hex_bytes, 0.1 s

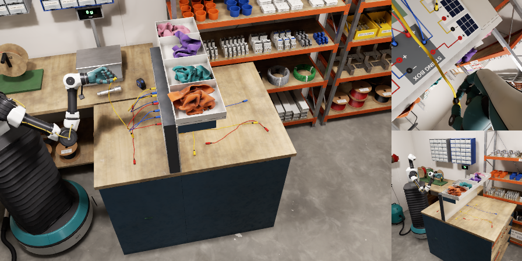R -454 1233 1506, 93 -9 -36, 37 20 91, 1, tips 17 35 106, 19 58 109, 7 45 62, -10 43 56, -22 42 51. Base. Camera 1691, -2 73 68, 100 3 0

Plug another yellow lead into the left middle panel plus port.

89792F7F778F86B7D5FFF7FA7CD82D7FA82C8338008067F480780F7F2800800800800800800
